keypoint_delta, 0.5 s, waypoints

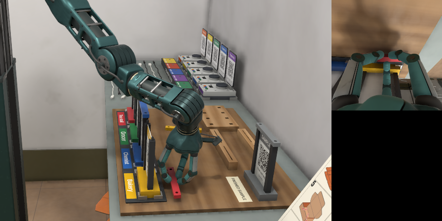R 60 588 1004, -13 99 -3, -29 -6 -95, 18, tips 0 -17 151, 12 7 150, -19 11 152. Base. Camera 633, 2 36 93, 100 -5 0

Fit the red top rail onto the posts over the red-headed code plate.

R499452500495499486504501515t500504498i496498498m512493495 B500500500
